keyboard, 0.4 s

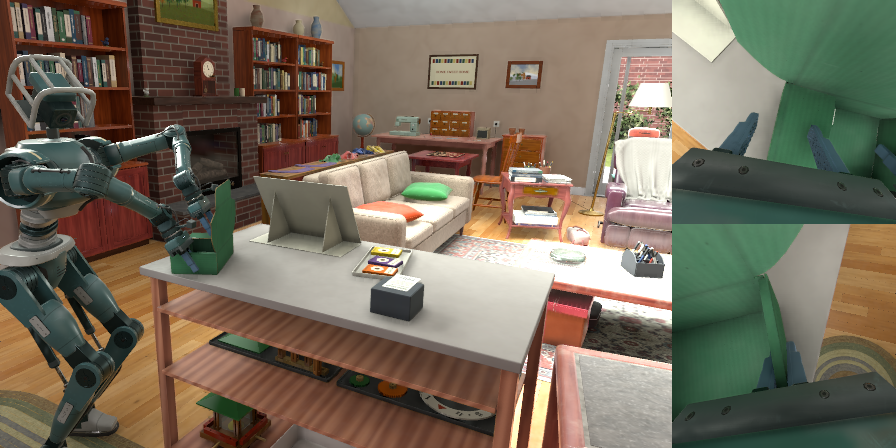R -462 584 1600, 52 86 -2, -3 -1 -100, 9. L -452 512 1823, 47 88 0, -1 1 -100, 69. Base. Camera 608, 0 26 97, 100 -2 0

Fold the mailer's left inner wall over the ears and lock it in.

R> x9 L> d2 f7 s4 x4
